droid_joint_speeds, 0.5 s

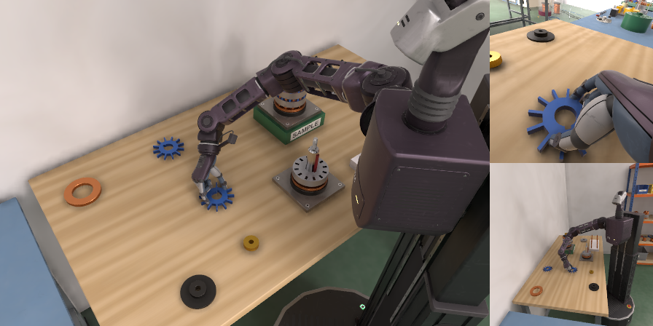R joints 64 50 -99 70 141 -52 -56, 448 -180 11, -44 30 -85, 57 82 0, 35, tips 14 6 105, 14 71 105, 5 37 58, -8 34 52, -17 33 47. Torso joints 712. Base. Camera 268 528 891, 9 -69 -72, -99 -13 0

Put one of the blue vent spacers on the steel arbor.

[0.06, 0.05, -0.01, 0.09, -0.03, 0.00, 0.08, 0.74, 0.000, 0.000, 0.000, 0.000, 0.000, 0.000, 0.000, 0.000, -0.006, 0.000, 0.000, -0.004, -0.001, 0.002, -0.007, 0.000, 0.000, 0.000, 0.000]
